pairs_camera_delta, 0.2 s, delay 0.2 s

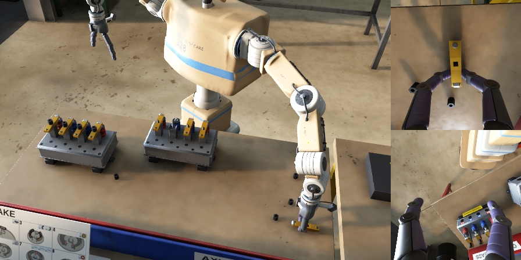R -387 -337 1593, -1 73 68, 71 48 -51, 126, tips 0 -74 146, 0 74 147. L 364 326 1304, -1 73 68, -20 67 -72, 14, tips 0 16 145, 0 -14 146. Base. Camera 1142, 1 -73 -68

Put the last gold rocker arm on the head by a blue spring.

R: position x=+0 y=+0 z=+0 thumb thumb_x=+0 thumb_y=+0 thumb_z=+0 index index_x=+0 index_y=+0 index_z=+0 | L: position x=-30 y=-35 z=-11 rotation rx=+0.0 ry=+2.6 rz=+2.4 grip=-14 thumb thumb_x=+0 thumb_y=-22 thumb_z=-11 index index_x=+0 index_y=+31 index_z=-18
